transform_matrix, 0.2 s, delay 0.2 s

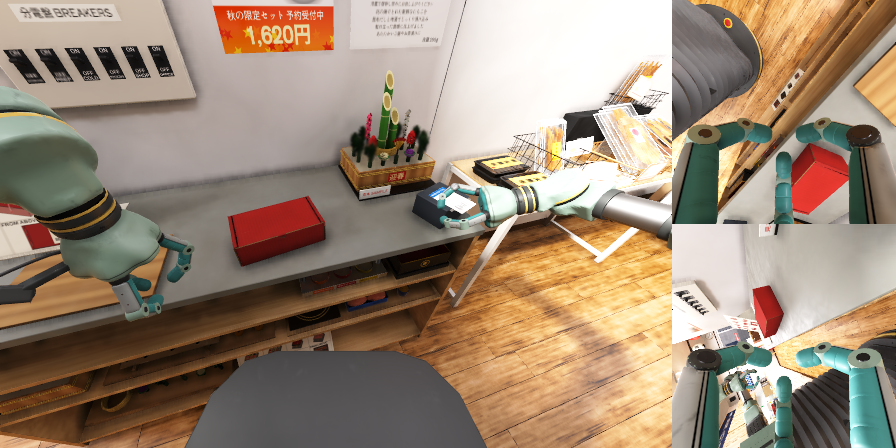R 545 -253 129, 18 89 -42, -73 -16 -66, 30, tips 0 -23 133, 20 11 132, -20 11 132. L 313 273 175, 5 1 -100, 13 99 2, 30, tips 0 23 133, 20 -11 133, -20 -12 133. Base. Head 0 42. Camera 109 -1 497, 74 0 -67, 0 -100 0
right matrix: 0.654 -0.734 0.183 0.545 -0.427 -0.159 0.890 -0.253 -0.624 -0.661 -0.417 0.129; gripper: 0.030; thumb: 0.000 -0.023 0.133; index: 0.020 0.011 0.132; middle: -0.020 0.011 0.132
left matrix: -0.991 0.128 0.048 0.313 0.129 0.992 0.011 0.273 -0.046 0.017 -0.999 0.175; gripper: 0.030; thumb: 0.000 0.023 0.133; index: 0.020 -0.011 0.133; middle: -0.020 -0.012 0.133
base: 0.000 0.000 0.000
head: -0.001 0.731

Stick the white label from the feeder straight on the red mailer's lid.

right matrix: 0.770 -0.454 0.448 0.584 -0.556 -0.135 0.820 -0.334 -0.312 -0.881 -0.356 0.110; middle: -0.020 0.011 0.133
left matrix: -0.991 0.128 0.049 0.313 0.129 0.992 0.010 0.273 -0.047 0.016 -0.999 0.175
